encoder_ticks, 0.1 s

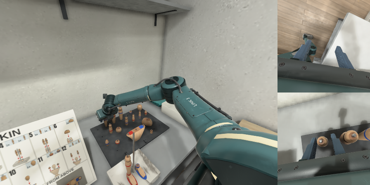R joints 94 38 -115 76 -110 43 52, 664 -260 67, 57 0 -82, 0 -100 0, 39. L joints 126 4 99 126 -114 -61 -25, 182 511 170, 1 0 -100, 99 10 1, 66. Torso joints 363. Base. Head -40 26. Camera 100 -59 522, 69 -58 -44, -64 -77 0
3114,2480,734,2908,798,2533,2642,39,3481,2099,3177,3482,747,1353,1760,66,363,0,0,2048,1592,2345

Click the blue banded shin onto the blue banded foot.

3114,2480,734,2908,798,2533,2642,0,3481,2099,3177,3482,747,1353,1760,66,363,0,0,2048,1593,2345
